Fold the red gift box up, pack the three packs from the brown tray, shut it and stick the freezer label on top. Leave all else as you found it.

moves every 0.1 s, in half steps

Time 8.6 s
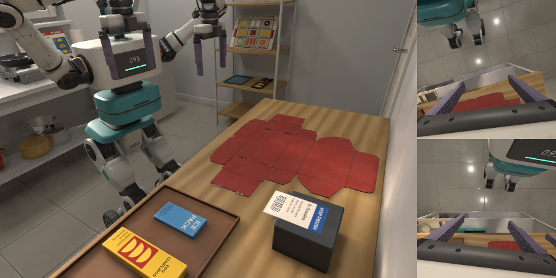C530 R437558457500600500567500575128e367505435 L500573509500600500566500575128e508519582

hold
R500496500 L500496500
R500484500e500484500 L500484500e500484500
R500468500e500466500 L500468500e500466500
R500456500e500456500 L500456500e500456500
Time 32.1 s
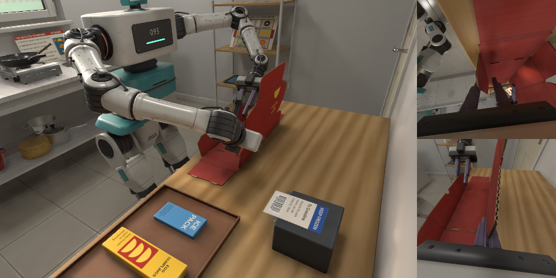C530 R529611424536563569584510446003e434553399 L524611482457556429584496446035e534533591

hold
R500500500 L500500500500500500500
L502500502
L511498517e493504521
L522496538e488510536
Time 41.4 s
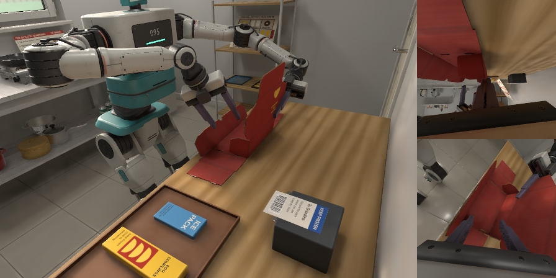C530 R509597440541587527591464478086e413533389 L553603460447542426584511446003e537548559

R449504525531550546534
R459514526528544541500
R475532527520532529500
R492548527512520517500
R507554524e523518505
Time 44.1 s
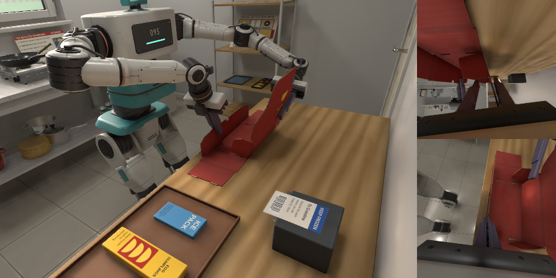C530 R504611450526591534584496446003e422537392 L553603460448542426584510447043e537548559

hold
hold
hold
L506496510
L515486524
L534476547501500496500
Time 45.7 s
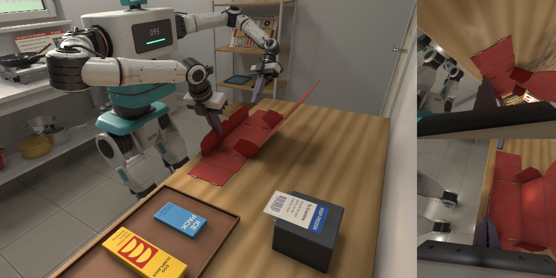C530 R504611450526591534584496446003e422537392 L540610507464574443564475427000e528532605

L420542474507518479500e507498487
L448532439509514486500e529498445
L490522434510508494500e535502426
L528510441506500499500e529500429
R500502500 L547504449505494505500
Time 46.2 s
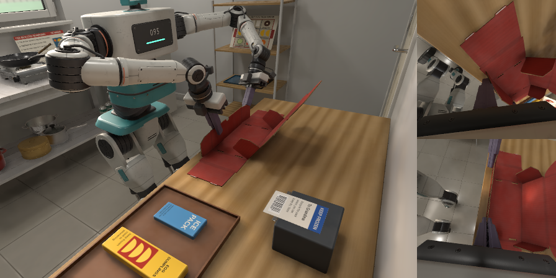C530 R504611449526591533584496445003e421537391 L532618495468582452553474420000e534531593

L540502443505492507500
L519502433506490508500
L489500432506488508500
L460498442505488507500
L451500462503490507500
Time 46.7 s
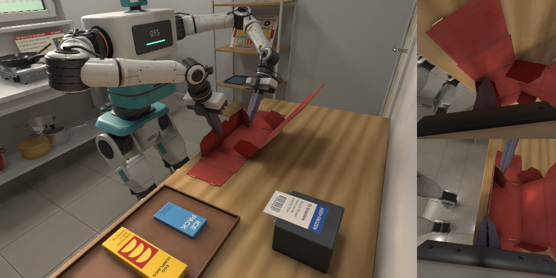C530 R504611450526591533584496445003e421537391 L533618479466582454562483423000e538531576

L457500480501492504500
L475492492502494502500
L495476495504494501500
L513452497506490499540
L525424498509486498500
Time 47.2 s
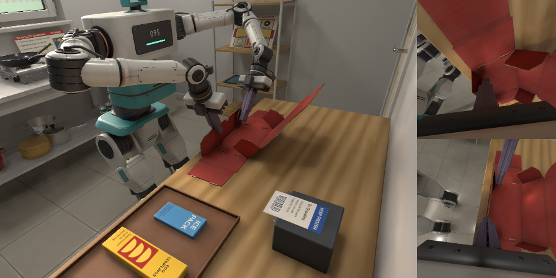C530 R504611450526591534584496446003e421537392 L528612476468583455568487428000e537526574

L520414503513482499500
L504422511516476500500
L481454520518474500500
L459492526516474500500e488458508
L457524517513480499500e497482497
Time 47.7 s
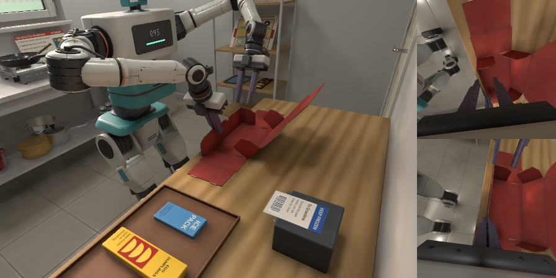C530 R504611450526591534584496446003e422537392 L526597479478589461582495443040e533511576

L469540499
L480548487502498500500
L488550483
L492542482
L495530487
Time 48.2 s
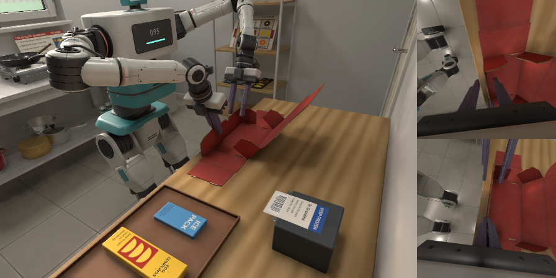C530 R504611450526591534584496446003e421537392 L521609477480591463584496446040e535513569

L497516493500500500460
L498506498
hold
hold
hold
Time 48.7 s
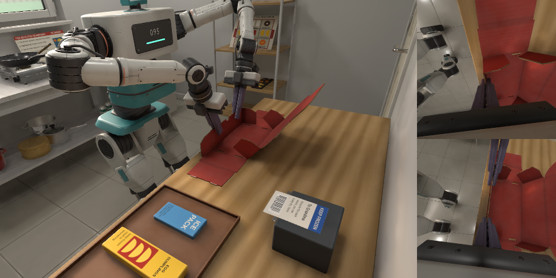C530 R504611450526591534584496446003e421537392 L520611476480591463584496446003e535514567

hold
hold
hold
R500500500500500500528
hold
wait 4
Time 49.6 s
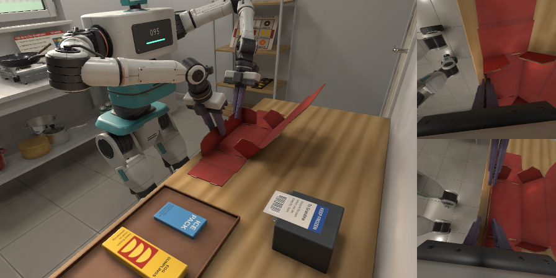C530 R504611450526591534584496446031e421537392 L520611476480591463584496446002e535514567

hold
hold
R497490495
R492472490
R479450477501496496500
R459434462502488492500
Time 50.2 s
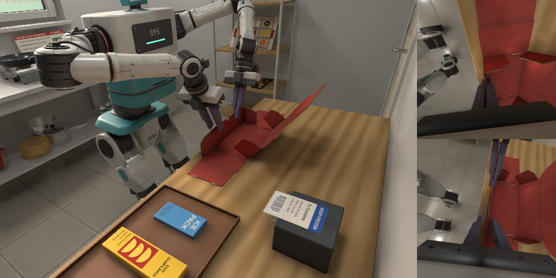C530 R500604446527590535585495448031e417535390 L520611476480591463584496446002e535514567

R437452453506474483500
R421492451508456473500
R431542462505450470470
R464582477500458473500
R500590482496470483500e502534502
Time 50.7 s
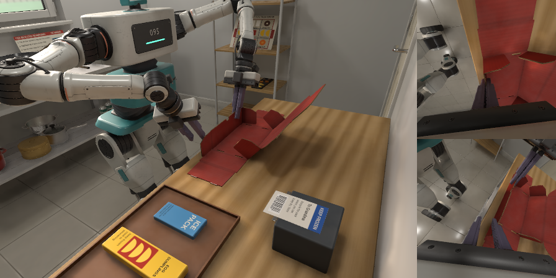C530 R486611436531582548595475481031e392541387 L520611476480591462584496446002e535514567

R529568472495484493500e534522502
R549538466498496500500e553514502
R561516465501504504500e559510503
R566504480502508509500e566508507
R568498509504510509500e572502510
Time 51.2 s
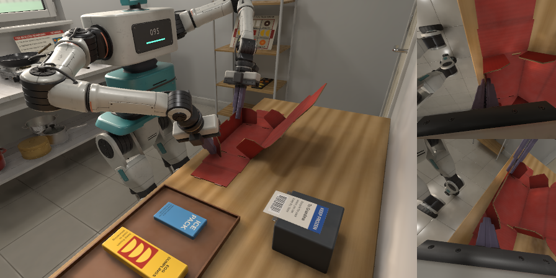C530 R500618430528582550596479482000e406546388 L521611476481591462585496448003e535513567

R557498540504512509500
R535500561505512507500
R514500563503510507500
R501500549503508503500
R498490526503510505500
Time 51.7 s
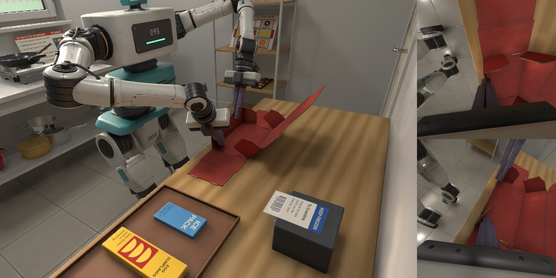C530 R506618443527582550595485472000e417546391 L520611476480591463584496446002e535514567

R502474502500518510500
R509448488497532520500
R514422476495550532500
R517416469496562536540e525426508
R520430468495568532540e526430512
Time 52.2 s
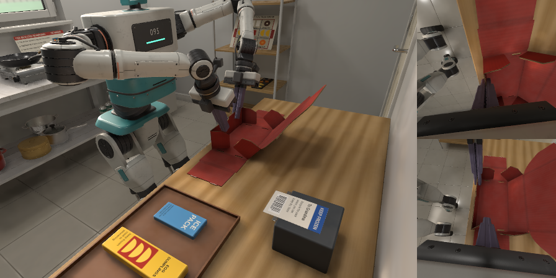C530 R510601438525590536576505435000e421533391 L520611476480591463584496446002e535514567

R519452470496570528540e527438516
R518470473494572525540e527448518
R518482473493574521535e529460519
R518486473494576519500e532462522
R518484475493574521500
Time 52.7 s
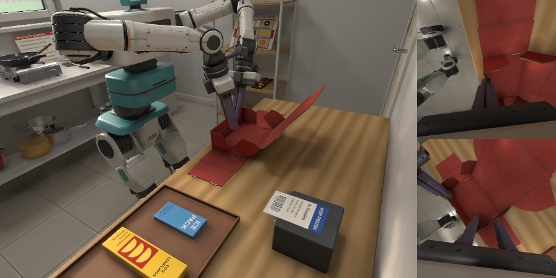C530 R515594431522596514516511402045e428520396 L520611476480591463584496446002e535514567

R520484476491574521500
R518486475491574521500
R518486473494572519500
R516488477494562515500
R511492486495546511500
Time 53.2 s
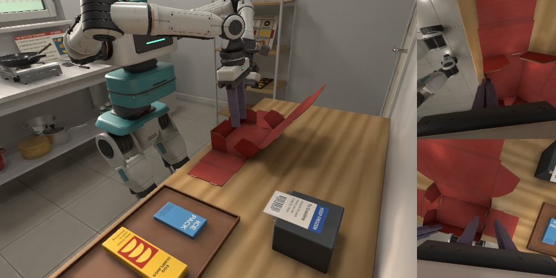C530 R519590425508600498453502412045e441513406 L520611476480591463584496446002e535514567

R506494491496526507500
R503498497497510503500
hold
hold
hold
hold
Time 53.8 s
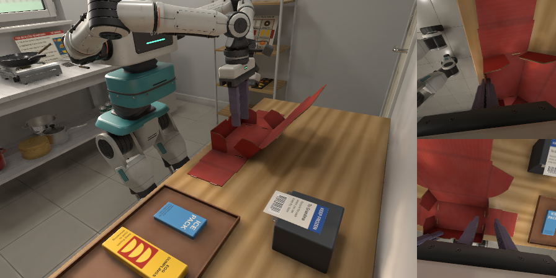C530 R520590424506600496446500416045e444512409 L520611476480591463584496446002e535514567

R505518497503500505500 L500500500502500502500
R510538494506500510500 L502500498503500505500
R512562492508500510500 L502502498505500507500
R510572494506500508500 L502502498505498507500
R505572497503500505500
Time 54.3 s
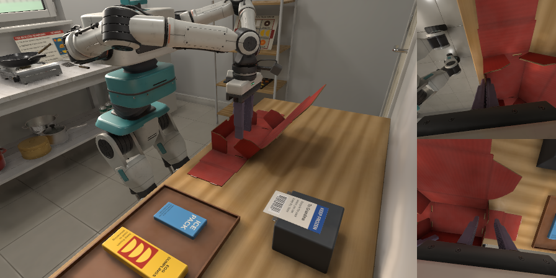C530 R522601423499600501446500416045e450521411 L521611476476591465584501446002e536516566

R500564500 L500500500
R498548500 L500500500500500500500
R498532500500500500460
R500516500500500500460
R502506500500500500460
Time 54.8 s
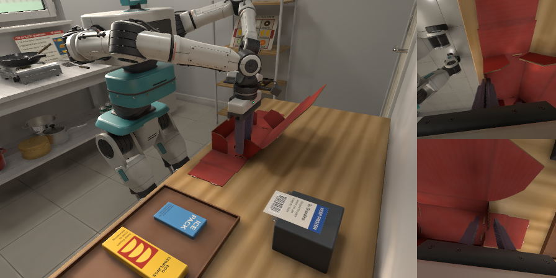C530 R522613423498600501446500416031e451527411 L521611476476591465584502446002e536516566

R502500500500500500469
R500498500
hold
hold
hold
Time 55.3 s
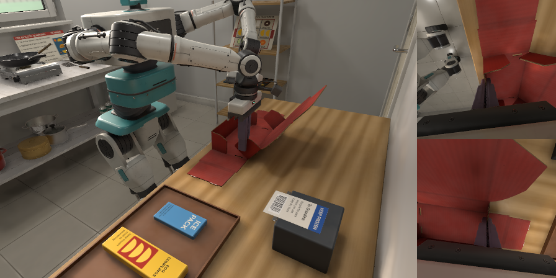C530 R522613423498600502446500416003e451527411 L521611475476591465584501446002e536516566

R500500498498500498500
R498502500494500492500
R496502501489502485500
R491504502481502475500e463462475
R489508502475500466500e458452476
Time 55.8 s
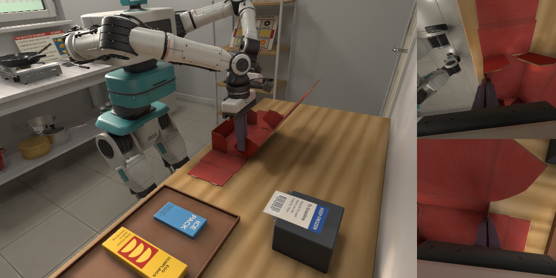C530 R521613423510599494446500416002e446522408 L521611475476590465584501446002e536516566

R487510503474500461500
R485512503474500461500e471482483
R487512503472502461500e481510483
R491512502474502461500
R496508501480500471500
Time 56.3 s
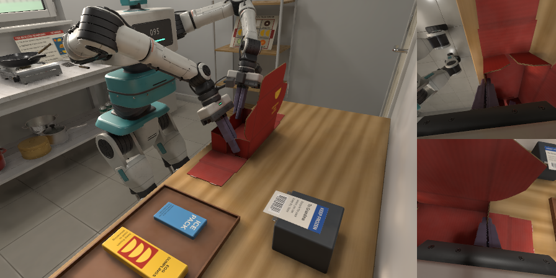C530 R518617425545584471446500416002e439520403 L521611475476590465584502446003e536516566

R498506502486500480500
R498506500491502488500
R498508500495502493500
hold
hold
